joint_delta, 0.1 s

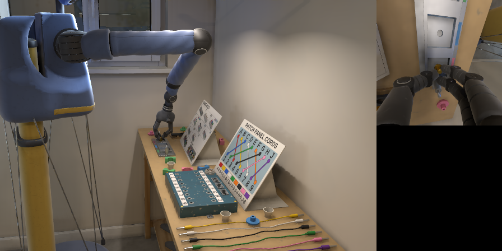R joints 96 22 -127 112 -43 2 10, 597 11 907, -13 24 -96, -96 23 19, 0, tips 0 -13 176, 15 12 179, -15 4 176. Torso joints 857. Base. Camera -225 -1920 1566, 45 85 -27, 89 -46 2

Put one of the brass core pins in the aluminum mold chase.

R498499500498501499499500t500506498i500491496m500500500 B500500500
